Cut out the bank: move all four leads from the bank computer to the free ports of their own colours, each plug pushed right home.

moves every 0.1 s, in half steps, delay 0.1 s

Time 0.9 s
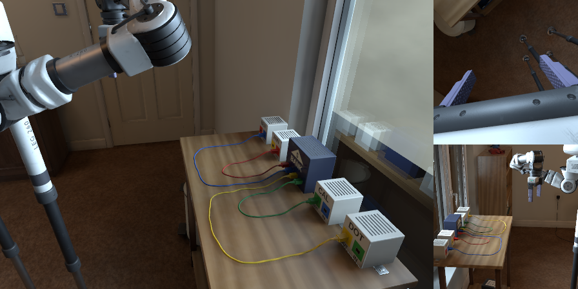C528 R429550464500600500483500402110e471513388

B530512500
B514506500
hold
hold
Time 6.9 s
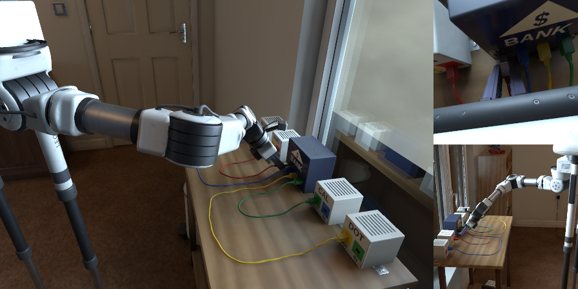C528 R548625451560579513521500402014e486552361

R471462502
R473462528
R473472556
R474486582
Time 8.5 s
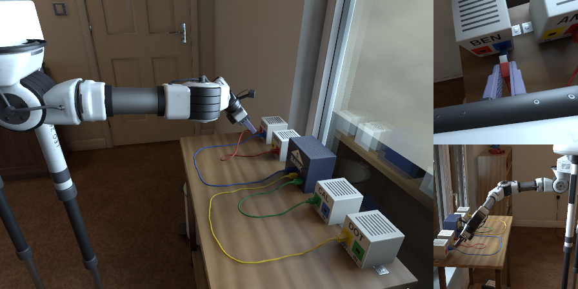C528 R532619506561579513521500402014e487553410

hold
hold
R500502521499500502500
R498506540
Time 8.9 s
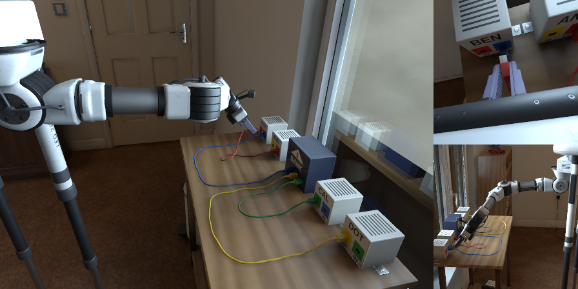C528 R532619506561578513521500402014e487553410

R498520552
R502530545
R511532529
R518524517
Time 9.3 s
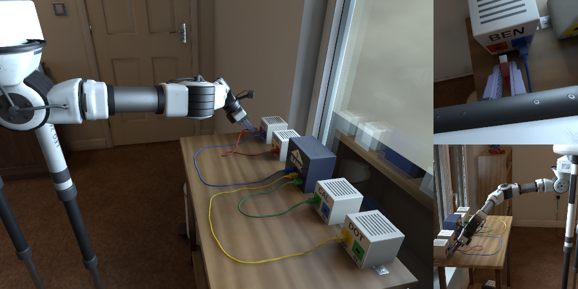C528 R532623515560579512521500402014e483555419

R520512509
R519504506
R517500503
R514500503
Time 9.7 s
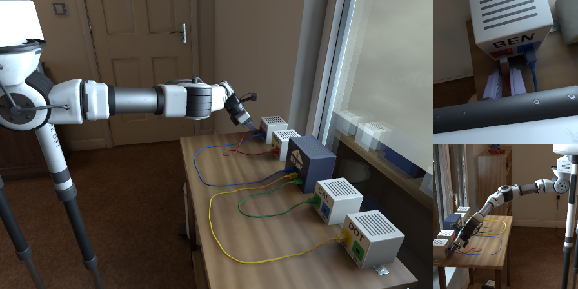C528 R537625517560579513521500402014e481557424

hold
hold
hold
R513500501
R521500503
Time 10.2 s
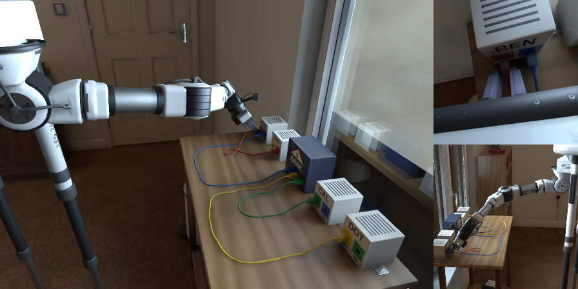C528 R538625517560579513521500402014e481557425

R526500503
R526500503
R526500503
R515500502
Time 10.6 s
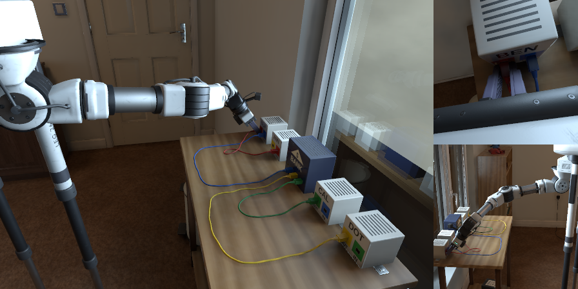C528 R540625518559580512521499402014e480557426

R507500499
R499500497
R498500496
hold
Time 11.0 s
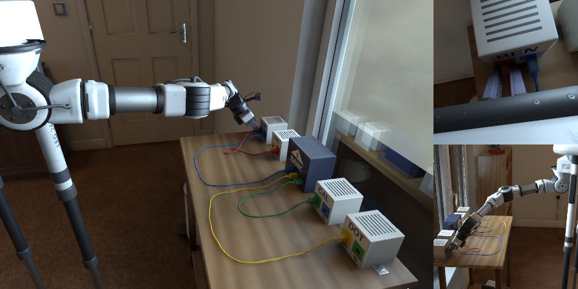C528 R540625518560579513522500402014e481557425

hold
R500500500500500500500
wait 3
R498500499500500500510
R498500499500500500508
hold
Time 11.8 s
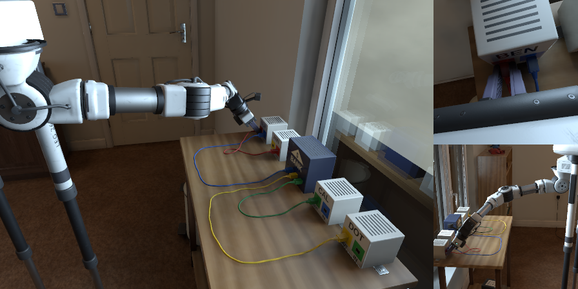C528 R540625518560579513522500402014e481557425

hold
R498498499
R490478497
R480456491
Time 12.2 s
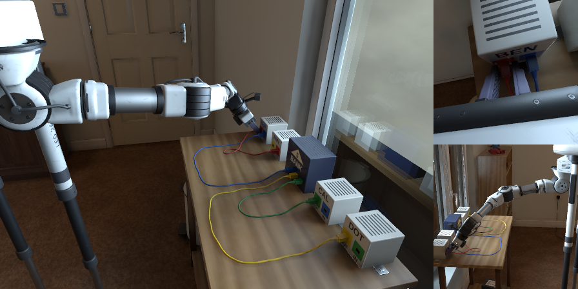C528 R539625518560579513522500402022e481557425

R479444468
R487450442
R502468416
R512488401
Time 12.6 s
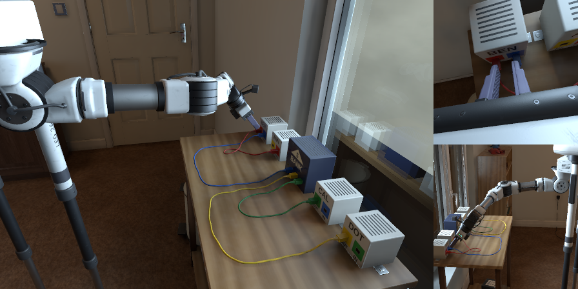C528 R536615510560579514522500402022e485551416

R521498394
R522502393
R521500394e508498397
R519500393
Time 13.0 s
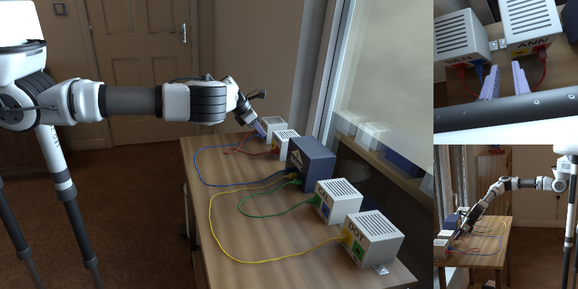C528 R540614486560579514522500402022e490548390

R520500392
R521502390
R521500390
R521500390
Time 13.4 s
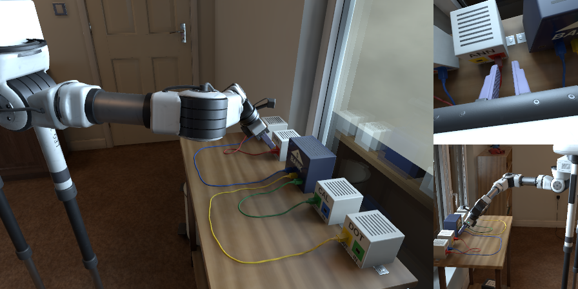C528 R544614463560579514522500402022e488546369

R521500390
R521502390
R522504393
R521508397e467498424
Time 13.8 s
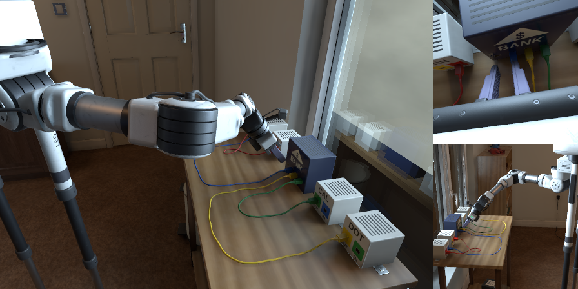C528 R548614443560579514522500402022e484544355

R520512415e470504439
R520516436
R513514464
hold
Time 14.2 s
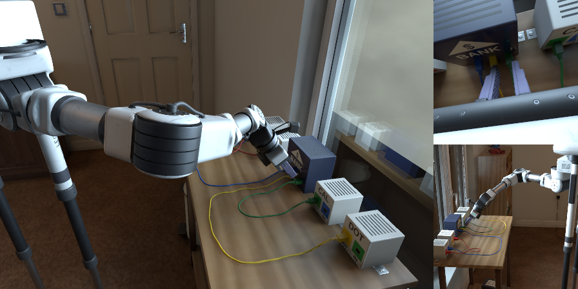C528 R552617428560579514522500402022e478544342

hold
hold
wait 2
R502500501
hold
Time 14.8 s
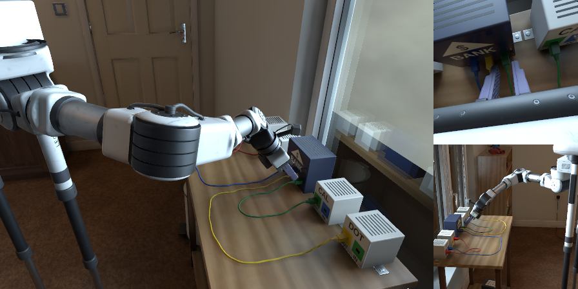C528 R552618427560579513522500402022e478545341

hold
hold
R510514503
R518528505
R522536506499502497500
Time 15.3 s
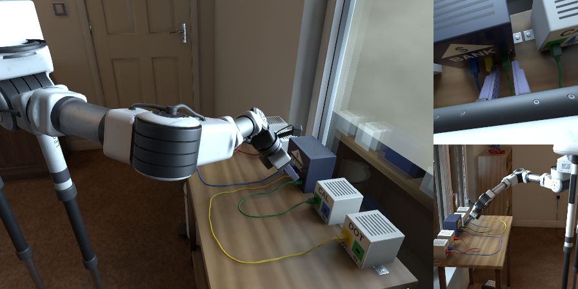C528 R554619427559579513522500402022e478545342

R521530503
R516522504500500500500
R512514502
R506508501
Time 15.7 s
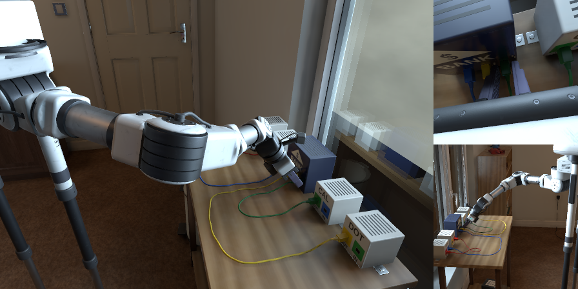C528 R558625428560579513521500402022e480549345

R502504501
hold
R500500500500500500478
hold
hold
